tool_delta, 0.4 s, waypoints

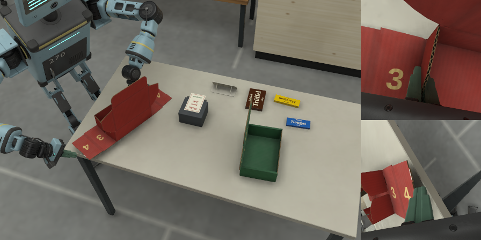R -596 1387 914, 62 73 27, -53 65 -53, 0. L -297 1427 1211, 16 94 -29, -69 -10 -71, 2. Base. Camera 1445, -6 78 62, 100 7 0

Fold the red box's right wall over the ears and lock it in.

R491504542502499500501 L498499509499498500498 B500500500
